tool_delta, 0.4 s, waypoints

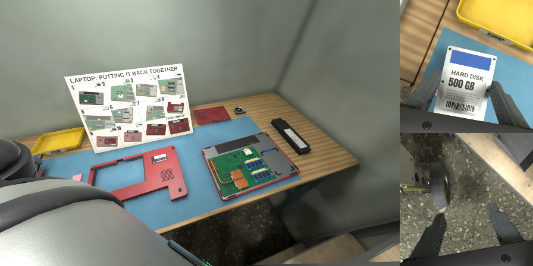R 212 850 -279, 12 99 10, 94 -8 -33, 60. L -588 424 244, -17 93 33, 89 0 46, 69. Base. Head 28 47. Camera 1348, 0 73 68, 100 0 0

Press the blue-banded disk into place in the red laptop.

R500500500 L468637481506499484489 B500500500
